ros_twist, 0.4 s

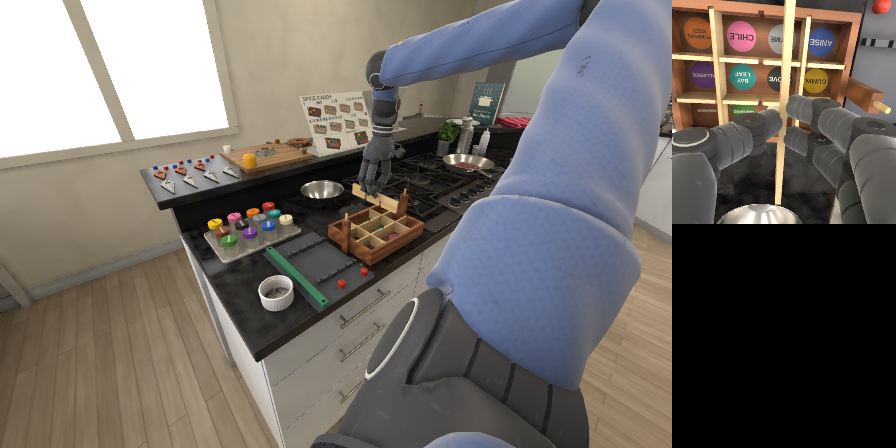R 401 -830 188, 3 6 -100, 32 94 7, 0, tips 0 -13 175, 15 10 177, -15 10 177. Base. Head -59 31. Camera 98 -86 544, 44 -73 -52, -86 -52 0

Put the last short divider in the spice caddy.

twist: {linear: {x: -0.019, y: -0.049, z: -0.168}, angular: {x: 0.01, y: 0.00, z: -0.02}}
gripper: {position: 0.000}
thumb: {thumb_x: 0.000, thumb_y: 0.000, thumb_z: 0.000}
index: {index_x: 0.000, index_y: 0.000, index_z: 0.000}
middle: {middle_x: 0.000, middle_y: 0.000, middle_z: 0.000}
cmd_vel: {linear: {x: 0.000, y: 0.000}, angular: {z: 0.000}}
head: {pan: 0.00, tilt: 0.00}
